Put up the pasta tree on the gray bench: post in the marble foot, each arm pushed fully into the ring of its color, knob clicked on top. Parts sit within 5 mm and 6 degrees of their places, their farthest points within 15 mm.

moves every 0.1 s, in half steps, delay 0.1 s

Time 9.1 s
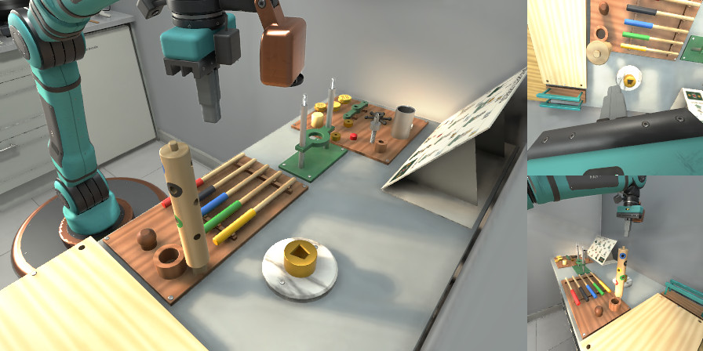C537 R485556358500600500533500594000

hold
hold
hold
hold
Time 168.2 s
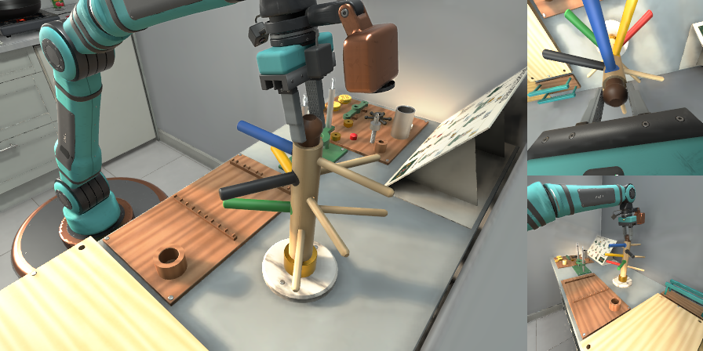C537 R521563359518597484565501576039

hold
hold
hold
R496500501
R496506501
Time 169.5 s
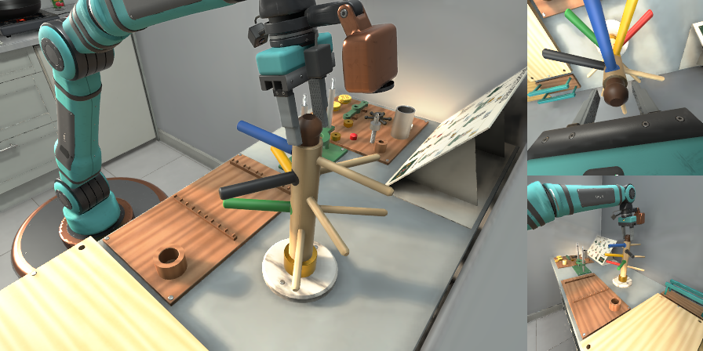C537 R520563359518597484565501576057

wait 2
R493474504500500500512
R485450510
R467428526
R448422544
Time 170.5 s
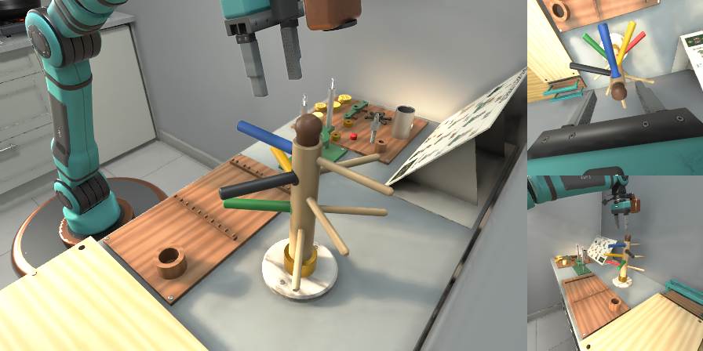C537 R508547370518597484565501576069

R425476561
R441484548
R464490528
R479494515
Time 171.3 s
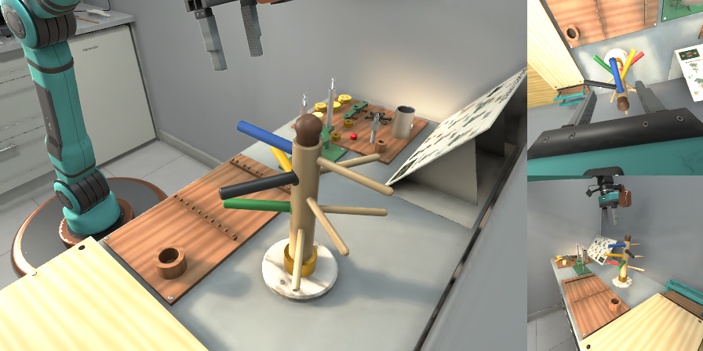C537 R495543381518597484565501576069

hold
hold
hold
hold
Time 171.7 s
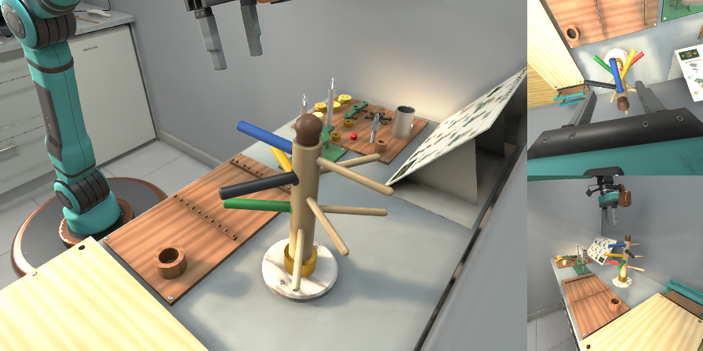C537 R495543381518597484565501576069

hold
hold
hold
hold
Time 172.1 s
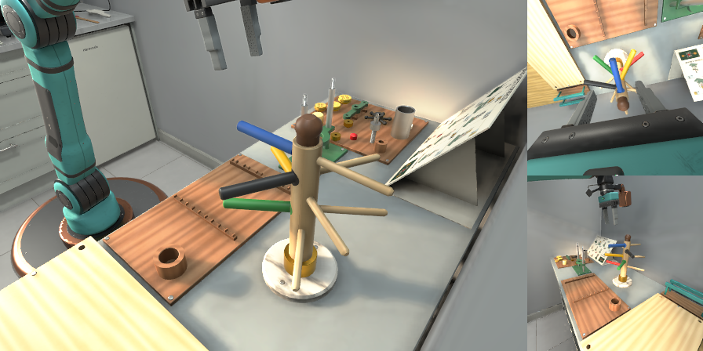C537 R495543381518597484565501576069

done
